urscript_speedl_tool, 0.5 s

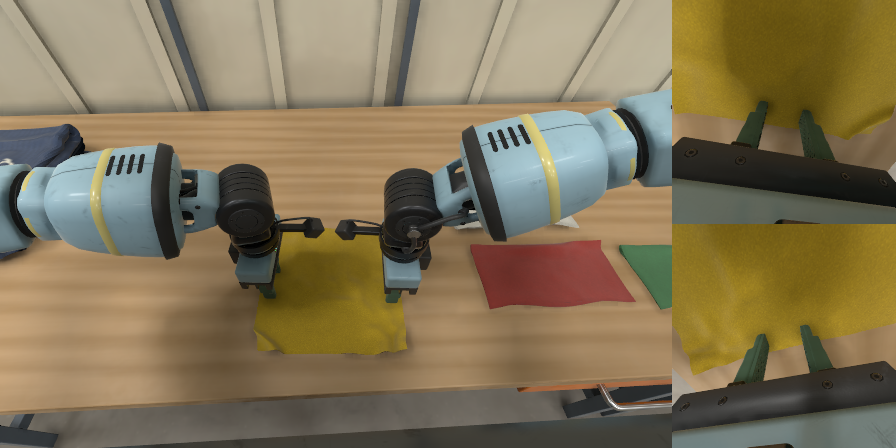R 98 489 264, 2 100 1, 4 -1 100, 40. L -115 488 272, 0 100 1, -4 1 -100, 40. Base. Head -3 50. Camera 1322, 0 77 64, 100 0 0

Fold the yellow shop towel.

speedl(in_tool([-0.002, 0.000, 0.004, 0.00, 0.00, 0.00]), a=5) # right
rq_move(162) # right
speedl(in_tool([0.000, 0.000, 0.008, 0.00, 0.00, 0.00]), a=5) # left
rq_move(162) # left
set_base([0.000, 0.000, 0.000])
set_head([0.00, 0.00])
